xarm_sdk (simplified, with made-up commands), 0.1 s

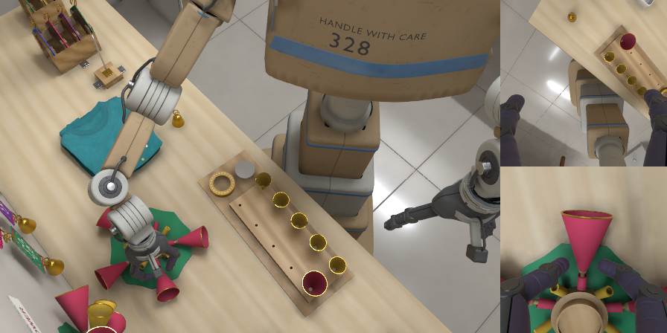R 431 -416 50, 21 12 -97, 53 -85 1, 30, tips 0 -24 146, 0 23 147. L 400 91 426, 0 0 -100, 0 -100 0, 126, tips 0 75 146, 0 -74 147. Base. Camera 658 -201 1130, -43 -2 -90, -9 100 2
right.set_servo_cartesian([431.4, -416.4, 50.0, 179.4, -14.1, 31.9])
right.set_gripper_position(205)
right.move_thumb(0.0, -23.7, 145.9)
right.move_index(0.0, 23.2, 146.7)
left.set_servo_cartesian([399.7, 91.1, 425.7, -179.9, 0.1, 0.0])
left.set_gripper_position(850)
left.move_thumb(0.0, 74.5, 146.0)
left.move_index(0.0, -74.0, 146.6)
base.move(0.0, 0.0, 0.0)

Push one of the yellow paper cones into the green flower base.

right.set_servo_cartesian([423.0, -413.1, 71.5, 180.2, -19.6, 32.6])
right.set_gripper_position(207)
right.move_thumb(0.0, -23.8, 145.9)
right.move_index(0.0, 23.0, 146.7)
left.set_servo_cartesian([399.8, 91.3, 425.8, -180.0, 0.0, 0.0])
